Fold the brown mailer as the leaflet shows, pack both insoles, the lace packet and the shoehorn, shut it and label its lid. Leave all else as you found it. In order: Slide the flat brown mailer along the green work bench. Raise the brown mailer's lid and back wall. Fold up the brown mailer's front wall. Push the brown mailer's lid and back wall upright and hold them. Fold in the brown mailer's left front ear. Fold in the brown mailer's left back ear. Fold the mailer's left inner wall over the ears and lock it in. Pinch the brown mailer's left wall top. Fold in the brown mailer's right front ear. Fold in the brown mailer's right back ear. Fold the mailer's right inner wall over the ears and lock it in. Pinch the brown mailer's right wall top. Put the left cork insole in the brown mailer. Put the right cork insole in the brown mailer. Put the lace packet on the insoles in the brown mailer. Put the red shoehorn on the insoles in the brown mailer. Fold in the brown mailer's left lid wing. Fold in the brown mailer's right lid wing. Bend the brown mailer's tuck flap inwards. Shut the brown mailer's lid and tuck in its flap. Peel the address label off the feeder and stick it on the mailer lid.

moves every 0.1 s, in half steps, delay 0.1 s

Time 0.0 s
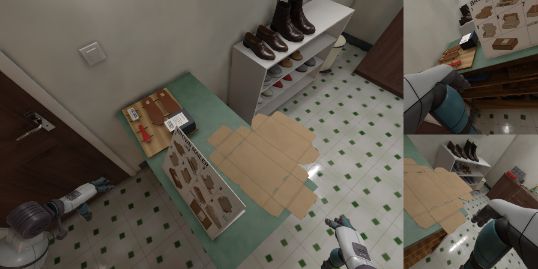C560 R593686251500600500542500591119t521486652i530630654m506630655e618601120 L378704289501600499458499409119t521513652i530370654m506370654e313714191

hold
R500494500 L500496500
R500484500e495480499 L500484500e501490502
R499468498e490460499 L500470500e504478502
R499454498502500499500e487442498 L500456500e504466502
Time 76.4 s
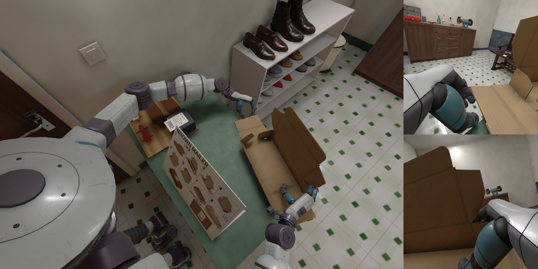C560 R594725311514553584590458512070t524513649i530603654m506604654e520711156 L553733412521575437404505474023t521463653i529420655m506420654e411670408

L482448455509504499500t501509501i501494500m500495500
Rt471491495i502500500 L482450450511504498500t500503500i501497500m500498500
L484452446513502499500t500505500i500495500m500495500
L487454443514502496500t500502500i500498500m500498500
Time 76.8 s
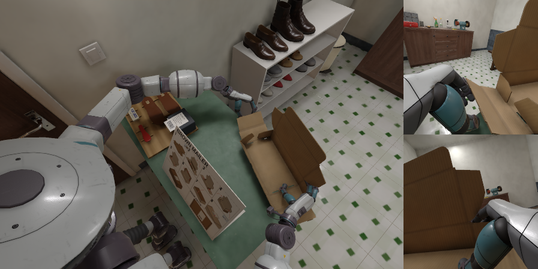C560 R594724311514553584590458512070t524513650i530602654m506604654e520711156 L549722404520578441403507476033t521469653i530414655m506416654e403662412

L487456440514502496500t500505500i500495499m500495500
L490468452511502498500t500507500i500492499m500493500e478460511
L497482476506502499500t500509500i500488499m500491500
Lt500511500i500486499m500490500
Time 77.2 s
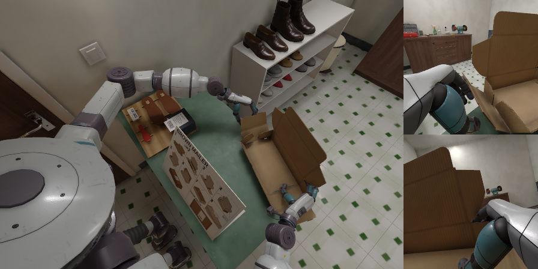C560 R594724311514553584590458512070t523513649i530603654m506604654e520711156 L546713393522583449403511477044t521474653i530408654m506410654e397653414

Ri502500501 Lt500510500i500485500m500490500
Li500489500
hold
Ri502498500 Li500498500
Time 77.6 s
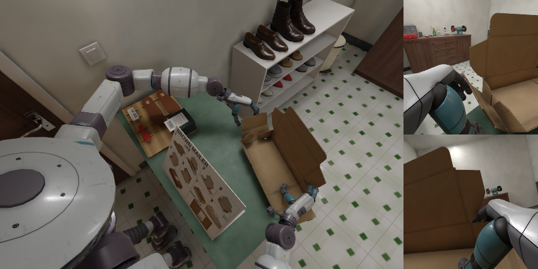C560 R594724311514553584590458512071t523513649i530605655m506604654e520711156 L546713392522583449403512478071t521485653i530391654m506398654e396652415

L502498492503500501500t500503500i500498500m500498500
L501490474506500499500t500505500i501497500m500496500
L499484459510498497500t500504500i501499501
L498484454512498497500t500505500i501498501m500495500
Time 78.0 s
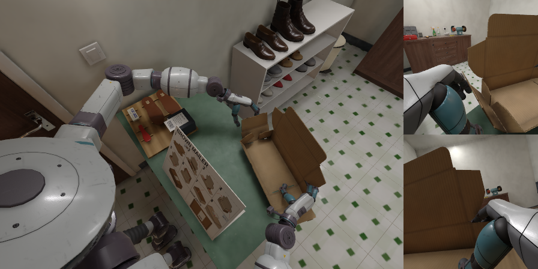C560 R594724311514553584590458512071t523513649i530604655m506604654e520711156 L546712390522584451403513478077t521489653i529388654m506395654e396651415

L498486454514498496500i501501501
L500488453514498496500t500506500i501498500m500494500e500474504
Ri502498499 L502492450516498495500t500504500i501500500m500497500e504484502
L505496446519498496500t500506500i500496500m500495500e509500499
